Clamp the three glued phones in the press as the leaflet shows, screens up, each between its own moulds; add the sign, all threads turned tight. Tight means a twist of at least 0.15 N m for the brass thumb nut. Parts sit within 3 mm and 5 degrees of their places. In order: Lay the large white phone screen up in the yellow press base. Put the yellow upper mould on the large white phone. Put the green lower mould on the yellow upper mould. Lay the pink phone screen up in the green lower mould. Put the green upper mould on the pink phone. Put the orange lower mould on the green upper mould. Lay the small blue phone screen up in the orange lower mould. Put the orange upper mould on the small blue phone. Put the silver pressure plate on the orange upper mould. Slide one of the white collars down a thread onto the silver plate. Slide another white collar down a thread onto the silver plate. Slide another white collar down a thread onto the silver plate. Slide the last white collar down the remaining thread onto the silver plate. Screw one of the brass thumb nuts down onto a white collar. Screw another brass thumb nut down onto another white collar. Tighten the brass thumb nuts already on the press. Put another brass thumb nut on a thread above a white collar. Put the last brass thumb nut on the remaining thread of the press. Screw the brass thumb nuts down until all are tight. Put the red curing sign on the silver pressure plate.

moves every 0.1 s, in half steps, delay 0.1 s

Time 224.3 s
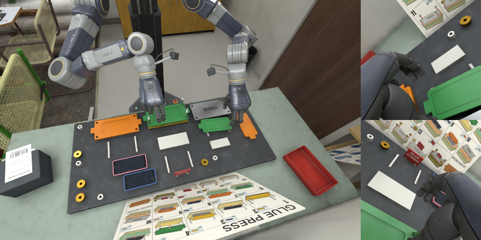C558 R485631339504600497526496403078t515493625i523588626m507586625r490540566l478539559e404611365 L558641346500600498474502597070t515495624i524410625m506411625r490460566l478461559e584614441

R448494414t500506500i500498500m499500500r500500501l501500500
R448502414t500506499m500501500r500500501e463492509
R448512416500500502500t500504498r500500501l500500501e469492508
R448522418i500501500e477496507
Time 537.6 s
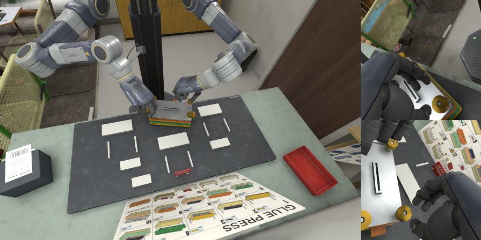C558 R475631344500600500579500439026t515528623i525570626m505569625r490540563l478539558e380602371 L513633359500600500594500466033t512478621i527429628m505430626r490460564l478461559e571605410

R510500555500464500500m501501500r500500502e495500505 L503496490500464500500i498500499r500500501e514502516
R508504555500464500500t501501501i499500500m501500501r500500502 L503496490500464500500t501499501
R507508551500468500500 L505496489498464500500t501499501
R508510543500474500500m500499500 L505496489498464500500t501499501m501500500
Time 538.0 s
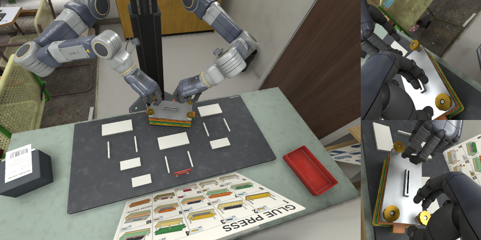C558 R477631356500600499592500462036t515521624i525572626m506572625r490540565l479539559e378603372 L514632356500600500600500493036t513479623i524428626m506428626r490460566l478461560e574606414

R506510529500480500500 L502496488500464500500
R502508518502486500500 L502496488500464500500t501499500i500501499
L503498490500464500500t501499500
R500500502500500500500 L503498490500464500500e510500515
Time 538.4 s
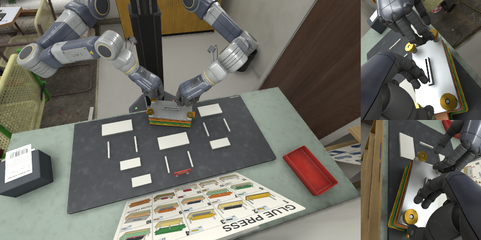C558 R478633362500600500597500477034t515523624i524572626m506571625r490540566l479539559e379605373 L515631353500600500598500521035t514478624i524428626m506428626r490460566l478461560e576608417

L503498490500464500500
L505498489498464500500
L505498489498464500500
L503498490500464500500
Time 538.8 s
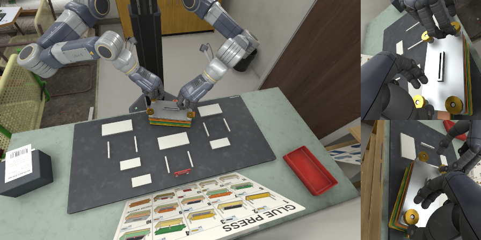C558 R478633363500600500597500477034t515523624i524572626m506571625r490540566l479539559e379605373 L516631350500600500588500548033t515477624i524429625m506428626r490460566l478461560e578608420

L502500488500464500500
L502500488500464500500e504496501
L503500490500464500500e504494499
L503500490500464498500e502496500
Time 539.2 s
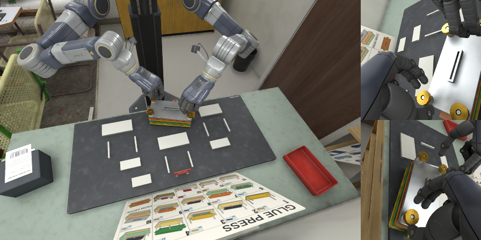C558 R478633362500600500597500477034t515523624i524572626m506571625r490540566l479539559e379605373 L516631347499600500571500570033t515477624i524429625m506428626r490460566l478461560e579609422

L503502490500464498500e497498496
L501502490500466500500e497500496
L501504492498468500500
L501506496498472500500
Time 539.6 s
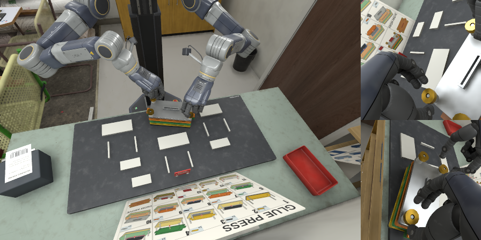C558 R478633363500600500597500477034t515523624i524572626m506571625r490540566l479539559e379605373 L517631344500600500550500587033t515477624i524429625m506428626r490460566l478461560e579608421

L500506498500480500500
L500502500500488500500
L500500502
hold
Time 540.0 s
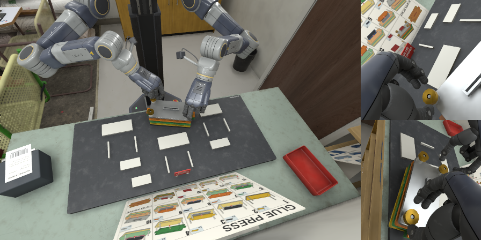C558 R478633362500600500597500477034t515523624i524572626m506571625r490540566l479539559e379605373 L517633343500600500535500594033t515477624i524429625m506428626r490460566l478461560e578609421

hold
R501510504 L498510500
R501522504 L498522498
R498524502 L498526498
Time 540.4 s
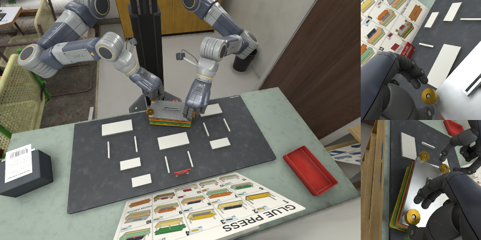C558 R479635363500600500597500477034t515523624i524572626m506571625r490540566l479539559e379606373 L517634343500600500535500594033t515477624i524429625m506428626r490460566l478461560e578610421

R498520500 L500522500
R500512502 L500512502
R500504502
hold
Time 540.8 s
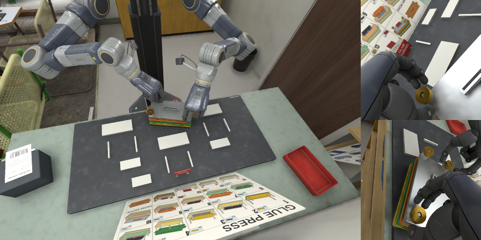C558 R478639363500600500597500477034t515523624i524572626m506571625r490540566l479539559e378608375 L517639343500600500535500594033t515477624i524429625m506428626r490460566l478461560e577612422

hold
Rt500504500i500494499m500496500 Lt500497500i500504500m500505499
Rt500505500i500493499 Lt500496500m500506499
Rt500505500i500494500m500495500 Li500505500m500506499
Rt500505500i500496500m500495500 Lt500497500i500505500m500505500
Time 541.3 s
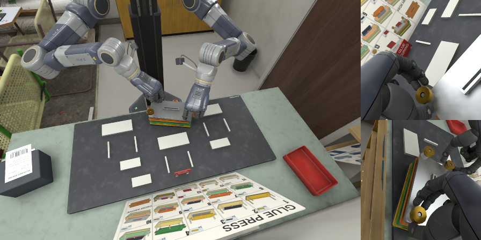C558 R478639363500600500597500477025t515526625i524566625m506568625r490540566l479539559e378608375 L517638343500600500535500594026t515474624i524433625m506433625r490460566l478461560e577612422

Rt500500499i500496500m500495500 Lt500497500i500505500m500504500
Rt500499500i500499500m500498500 Li500505500m500499500
Rt501514496i499494498m500495498r500500499l500500499 Lt500502500i500505500
Rt503528491i498488496m499489495r500500497l500500498 Lt501488497i499505498m499507498r500499499l501500499
R498498502t504537484i497483493m499484492l500500497 Lt502477493i498510496m499513496r500500497l501500497
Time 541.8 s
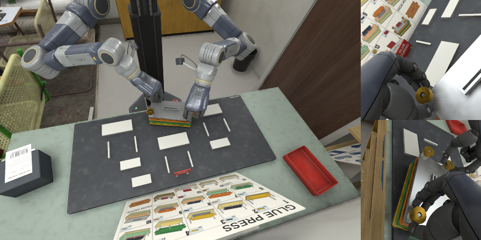C558 R479639363500600500597500477021t515527624i524563625m506564625r490540566l479539559e378608375 L517638343500600500535500594022t515474624i525438626m507434625r490460566l478461560e577612422

Rt504535485r500500497 Lt502484496i498507497m500509497
Ri497482494m500484493r500500497l501501497 Lt502481494i498508497m500509496r500500497l501500497
Rr500500497 Lt502478493i498510497m500511496r500500497
Rr500500497l501501498 Lt502476492i498511496m499512495l500500498
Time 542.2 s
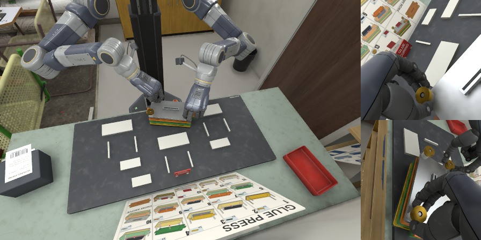C558 R478639363500600500597500477017t515530624i524562625m505563625r491540562l479539556e378609375 L517638343500600500535500594019t515472624i524439625m506437625r490460563l479461557e577612422

Ri496483493r500500497l500500498 Lr500500497l500500498
Ll500500498
Rr499501498l500500498 Lr500499497l500499498
hold
hold
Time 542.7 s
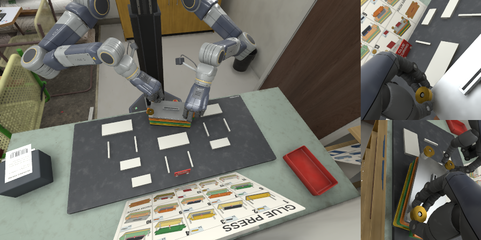C558 R478639363500600500597500477017t515530624i525562625m506563625r490540558l479540552e378609375 L517638343500600500535500594018t515471624i524439625m505437625r490460558l478460553e577612422

Rr500501499l500501499 Lr500499499l500499498
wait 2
R498498498r500501499l500501500 L501498504r499499499
R495498497
R493498493 L499498506
R488498488 L497498510t502474490i497513495m500514493r500499499
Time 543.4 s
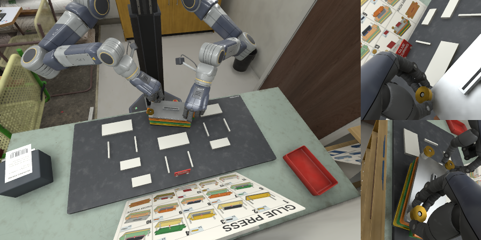C558 R478639363500600500597500478017t515531624i525563625m506564625r490542556l478542551e378609375 L517638343500600500535500594018t515471624i524438625m505437625r490458556l478459551e577612422

R486498484e490492501 L496500513t502472488i497515494m500516492
R481498480i495479492m499483492r500501500 L496500515t503470487i497518493m500520491e504494501
R483498482 L494498515502500500500
R484498484 L494498513
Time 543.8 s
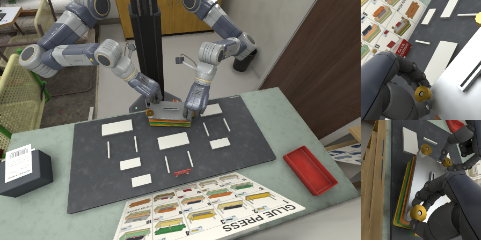C558 R476639361501600501598499478017t515532624i525564625m505564625r490542556l478542551e376608376 L517638344500600499535501594017t515469623i524438625m506435625r490457556l478459551e577612423

R486498484 L494500513
R486498484 L494498513
Rt507532486
hold
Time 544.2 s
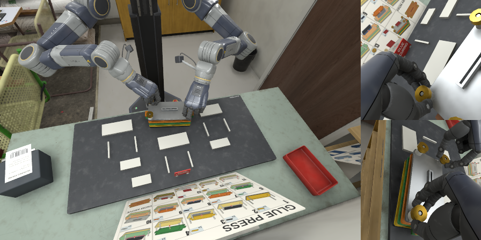C558 R475639359501600501598499479017t513532623i525564625m504564625r490543556l478542551e375608377 L517638345500600499534501594017t516469623i524438625m507435625r490457556l478459551e578612423

hold
R497498494498518502500 L496498503502516500500
R502498498498534502500 L498500500502530500500
R502498498498534500500t509533486m501483492 L498498500500532500500t499470487
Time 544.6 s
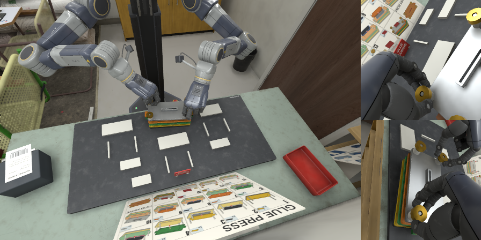C558 R475639359500600501597500474017t512531624i524563625m504564625r490543556l478542551e375608377 L517638345500600500538500592017t517469623i524438625m506436625r490457556l478459551e578612423

R500498498500526500500 L498498502500526500500
R498498500500516500500t512534484m500484492 L498498502500516500500
R498498500 Lt494469487i497517494m499516492
hold
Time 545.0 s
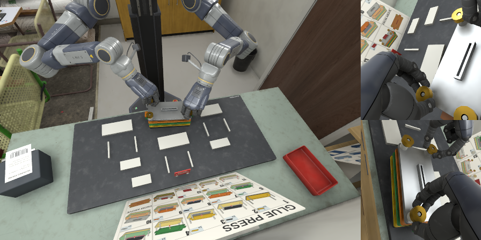C558 R475639359501600500590500457017t510531624i523562625m506563625r490543556l478542551e376609377 L517638345500600500554500584016t521470624i524438625m506438625r490457556l478459551e578611424

hold
R498498500498516500500 L498498502500516500500t493469486
R498498500498530502500t514534485 L498498502500530500500
R500498500500522502500e509494489 L498498502500522500500t492469486
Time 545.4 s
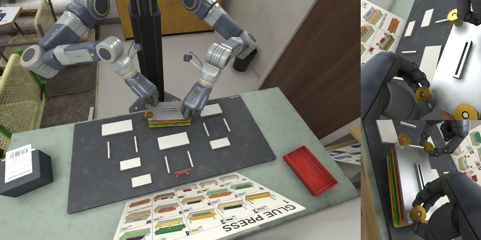C558 R475639359500600500587500450017t510531624i523562625m505563625r490543556l478542551e376609377 L517638345500600500561500580016t520470624i524438625m506439625r490457556l478459551e578611424

hold
Rt515535484m501488494 Lt491469486i497515494
R501498504500502500500
Lt490469486i497513495
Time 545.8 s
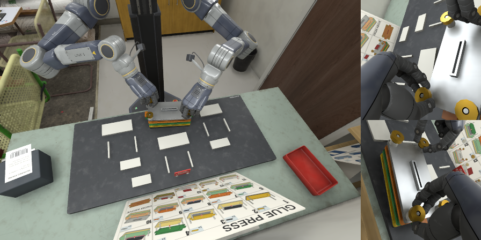C558 R475639358500600500583500445016t511531624i524563625m505561624r490543556l478542551e377608376 L516638345500600500565500576015t520470624i524440625m505438625r490457556l478459551e578611423

Ri496479491
Rt511527490i497483494m500491496 Lt496477491i498509496m500512494
Rt504509498i499494499m500497499 Lt497492498i500503499m500505498
Rt500499500i501500500m500501500 L502500502t500501500i500499500m500499500
R501500506t500498500i500502500m500502500 L502500502t500502500i500498500m500498500
Rt500497500i500503500m500503500 Lt499503500i500498500m500497500
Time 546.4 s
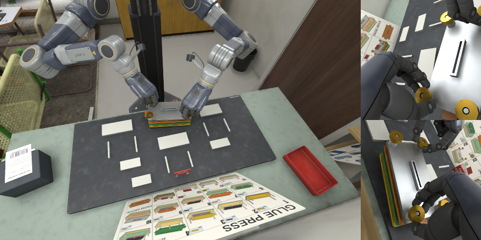C558 R475639358500600500583500444020t510529624i525565626m506562624r490543556l478542551e377608376 L516638345500600500566500576019t521471624i525438625m505437625r490457556l478459551e578611423

Rt501497500i499504500m500503500 Lt499504500i500497500m500496500
Rt503492500i499507499m500509500r500499502l501498502 Lt496507500i500492500m501493500r500500503l500500503
Rt503495500i500504499m500510500r500498506l500499502 Lt496505500i499491500r500501503l500501503
Rt503497500i500502500m500505501r500499505l500498505 Lt496502500i499495500r500502507l501502506
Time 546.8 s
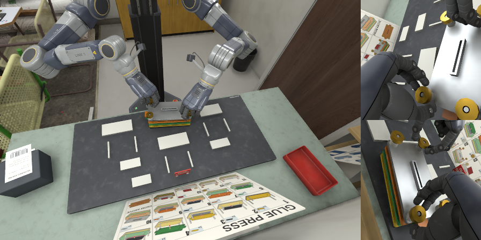C558 R475639358500600500583500444032t512523624i524571625m506570624r490542558l479541552e377609376 L517639345500600500566500575031t518477624i524432625m505431625r490458557l478459552e578611423

Rt502500500m500500501r500499503l500499504 Lr500501503l500501503
Rr500500502 Lr500500502l500500502
Rr500500502l500500502 Lr500500502l500500502
hold
Rr500500502l500500502 Lr500500502
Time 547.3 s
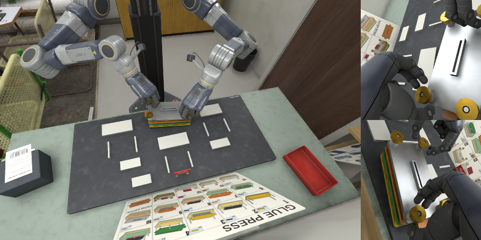C558 R475639358500600500583500444035t515522624i524571626m506572625r490541563l478539557e377609376 L517639345500600500566500575034t515478624i524428625m506428625r490459563l478460557e578611423

R500496502 Lr500500502l501500501
R500488502r500500502l501500501 L500488502l501500501
R498480502r500499501 L500478502e505484493
R498478502r500499501 L498476502r500501501l500500501e505482491
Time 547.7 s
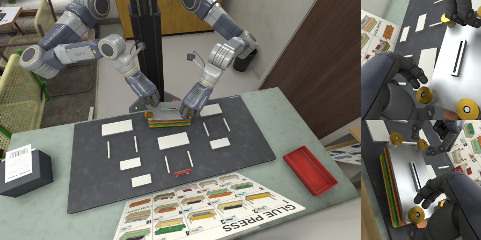C558 R475637358500600500583500444035t515522624i524571626m506572625r490541565l479539559e378608375 L517637345500600500566500575034t515478624i524428625m506428625r490459565l479461559e578611423

R500480502 L498480502
R500488502 L498486502
hold
hold
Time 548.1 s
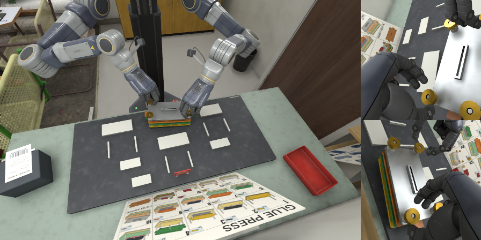C558 R475634358500600500583500444035t515522624i524571626m506572625r490540566l479539559e378606374 L517634345500600500566500575034t515478624i524428625m506428625r490460566l478461559e579608422

R500498502 L500500502
hold
hold
hold
L500500500
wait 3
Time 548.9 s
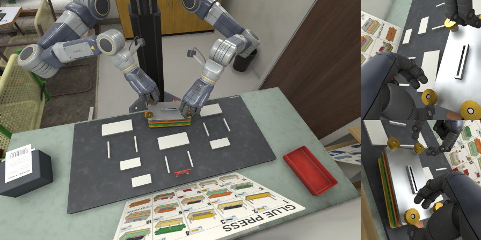C558 R475634358500600500583500444035t515522624i524571626m506572625r490540566l479539559e378606374 L517634345500600500566500575034t515478624i524428625m506428625r490460566l478461560e579608422

R492476499500504500500t500491500i500509500m500509500 L499482492500494500500t500496500i500504500m500504500
R481454497500508500500t500487500i500513500m500513500 L497470478500486500500
R458446492500514500500 L494480456498476500500i500504500m500504500
R436444487500518500500e457472522 L491496435498466500500t499497500i500503500m500503500
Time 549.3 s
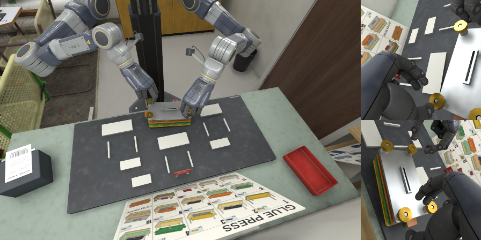C558 R472627358500600500580500441054t515512624i524582626m506582625r490540566l479539559e378604373 L516630341500600500560500580027t516475624i524432625m506432625r490460566l478461560e579606419

R421448483500520500500e450474533 L489506425498462500500t500494499m500502499r500500499
R417454481500520500500e447482542 L489514423498462500500t500499500m500501500r500499500
R421462485500518500500 L489518425498462500500t500495499i500503499m500503499l501500499
R431470485500516500500 L490520427496462499500t501487496i499507498m500507498r500500497l501500497
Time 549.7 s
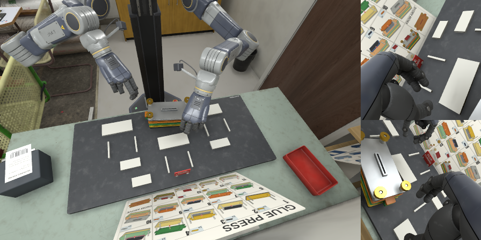C558 R455617353501600500570500429060t515509624i524584626m506585625r490540566l479539559e367599380 L514632324500600500535500594021t515471624i524434625m506434624r490460566l478461559e572603409

R448484489500512502500 L492522426496462499500t500499500i500501500m501500500r500501500l500501500e451490454
R465496493500508502500 L492524426496462501500t500496499i500502500m500501500r500500499l500500499e447488455
R484500498 L492526426496462501500t499509503i501496502m500496502r500500502l500500502e439486452
L492528426496462501500
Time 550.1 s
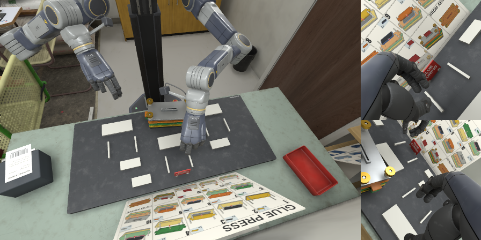C558 R444614351500600500564500423060t515509624i524584626m506585625r490540566l479539559e360599388 L512638308500600498507502600012t516465622i523438624m506437624r490460565l479461558e562601399

R502498502 L493528432498462498500
L494528440498466498500
L496524456496474501500
L498518474496482501500
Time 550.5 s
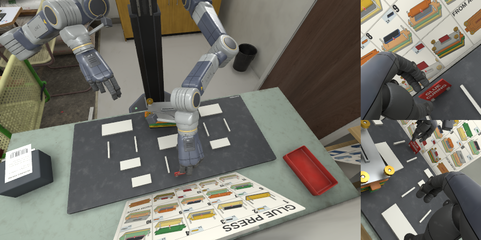C558 R444614350500600500564500423060t515509624i524584626m506585625r490540566l479539559e360599388 L511644293501600498480502598022t515472625i524435626m506435625r490460566l479461560e546598390

L500510488498490498500
hold
hold
hold
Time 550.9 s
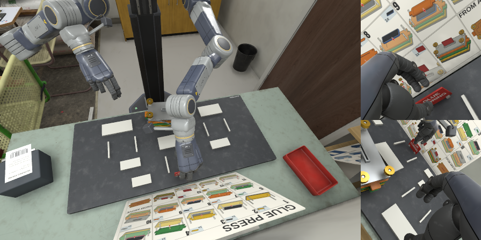C558 R444614350500600500564500424060t515509624i524584626m506585625r490540566l479539559e360599388 L510646290501600497474503597022t515472625i524435626m506435625r490460566l479461560e540597388

hold
L502512502
L502524500
L502526500
L502522502
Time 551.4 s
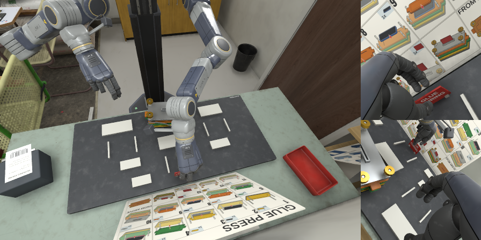C558 R444614350500600500564500424060t515509624i524584626m506585625r490540566l479539559e360599388 L511649290501600497474503597022t515472625i524435626m506435625r490460566l479461560e539599388

L503514504
hold
hold
hold
hold
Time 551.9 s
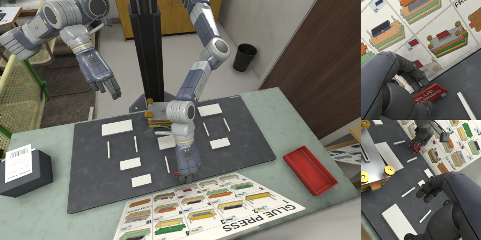C558 R444614350500600500564500424060t515509624i524584626m506585625r490540566l479539559e360599388 L511652290501600497474503597022t515472625i524435626m506435625r490460566l479461560e538600388

hold
L502496502
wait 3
Lt500493500i500507500m500505500
hold
Lt500494500i500507499m500505500
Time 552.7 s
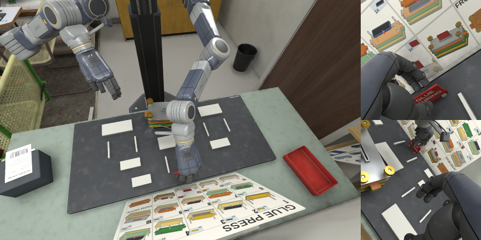C558 R444614350500600500564500424060t515509624i524584626m506585625r490540566l479539559e360599388 L511652289501600497474504597019t515471625i524436626m506436625r490460566l479461560e538600388

Lt500494500i500507499m500505500
Lt500495500i500506500m500505500
Lt500495500i500505500m500505500
Lt500494500m500505500
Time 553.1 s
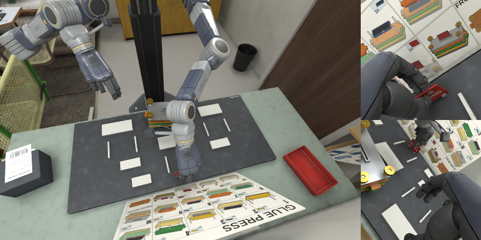C558 R444614350500600500564500424060t515509624i524584626m506585625r490540566l479539559e360599388 L511652289501600497474504597003t515462625i524446626m506443625r490460566l479461560e538600388

Lt500499499i499501499m500505500
Lt501491497i498505498m500502498r500500499l500500499
Lt502483493i497509496m500505496r500500497l500500497
Lt503477491i497511496m499507495l501500497
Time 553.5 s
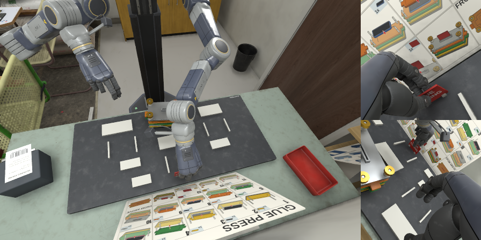C558 R444614350500600500564500424060t515509624i524584626m506585625r490540566l479539559e360599388 L511652289501600497474504597000t515462625i524447626m506447626r490460566l479461560e538600388

Lr500500497
Lt502480492r500500497l501499498
Li498512495m500508496l501500498
Lr500500497l500500498
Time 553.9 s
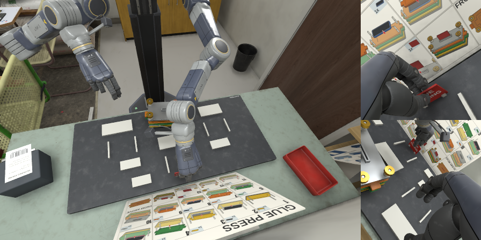C558 R444614350500600500564500424060t515509624i524584626m506585625r490540566l479539559e360599388 L511652289501600497474503597000t515459624i523447626m505446625r490460562l479461556e538600388

Ll500500498
Li496511496r500499497l500500498
L501492504
L501480504r500499498l500499498
L500466512502502500500
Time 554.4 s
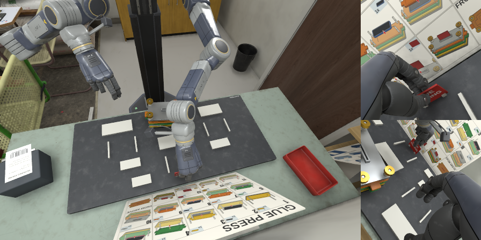C558 R444614350500600500564500424060t515509624i524584626m506585625r490540566l479539559e360599388 L511652289501600497474503597000t515459624i523447626m506446625r490459558l479460553e539600388

L494456531508504499500e516478496
L487454552514506498500i498511495r499499499l500499499
L484456571518506496500
L479462584522508495500
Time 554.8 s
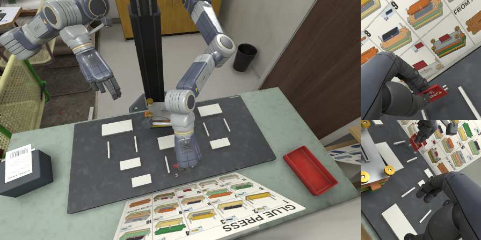C558 R444614350500600500564500424060t515509624i524584626m506585625r490540566l479539559e360599388 L509643296502600502477499597000t514460624i523448626m506446625r490459557l478459551e543596389

L478466590522510495500r500498499e523488505
L478470590522508495500e521484505
L478474590522508495500
L477476592522510495500
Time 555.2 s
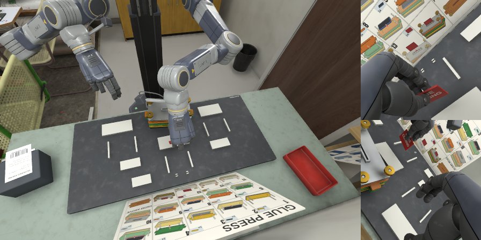C558 R444614350500600500564500424060t515509624i524584626m506585625r490540566l479539559e360599388 L504636315507598516482485597000t514460624i524448626m506446625r490457556l478459551e549594390

L477478592522510495500
L478482588522508495500
L479486582520506495500e500492498
L481492569516506496500
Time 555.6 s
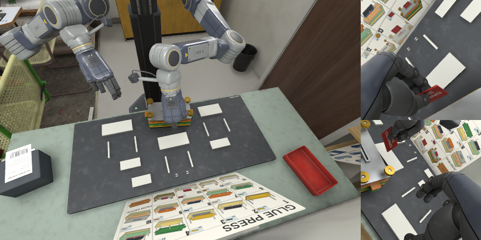C558 R444614351500600500564500424060t515509624i524584626m506585625r490540566l479539559e360599388 L499631334512595530488471595000t514460624i524448626m506446625r490457556l478459551e551594391

L489500550512504496500
L492504531510504499500
hold
hold
